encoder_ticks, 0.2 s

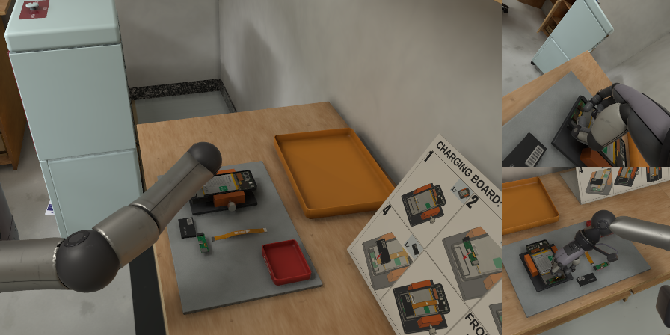R joints 113 35 75 87 -38 -57 -51, 500 25 872, 0 14 -99, 1 99 14, 4, tips 15 27 90, 15 52 92, 5 37 63, -8 34 56. Torso joints 567. Base. Camera 383 -870 1574, 22 78 -58, 96 -27 1
3328,2449,2900,3035,1611,1399,1470,4,15,27,90,15,52,92,5,37,63,-8,34,56,567,0,0,2048

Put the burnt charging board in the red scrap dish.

3315,2452,2892,3044,1606,1415,1462,5,15,27,90,15,52,92,5,37,63,-8,34,56,567,0,0,2048
